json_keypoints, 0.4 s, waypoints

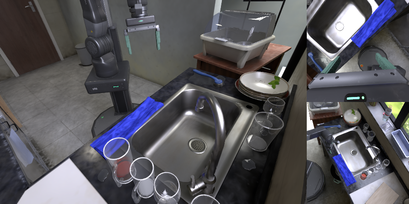R 343 258 988, 14 3 -99, 11 -99 -2, 110. Camera 1000 263 1214, -79 2 -62, 8 99 -7
{"arm": {"points": [325.4, 253.8, 1106.6, 335.6, 322.5, 989.1, 349.5, 193.2, 986.7]}}

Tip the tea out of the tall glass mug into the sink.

{"arm": {"points": [457.1, 199.1, 1074.7, 477.7, 271.5, 960.9, 503.0, 144.0, 958.6]}}
